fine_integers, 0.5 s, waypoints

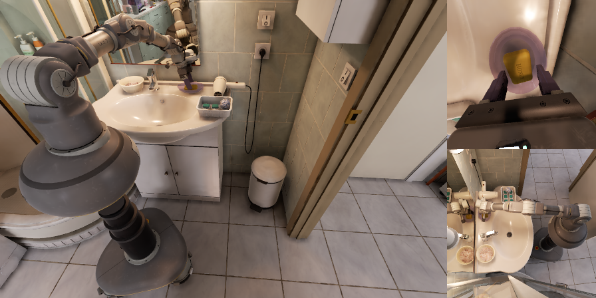R 655 353 44, 27 -5 -96, 65 75 14, 62. Camera 58 -645 583, 47 55 -69, 76 -66 0
65462,35310,4377,10201,26783,672,6159

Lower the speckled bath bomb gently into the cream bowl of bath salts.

65398,26112,11377,10275,26755,659,6936
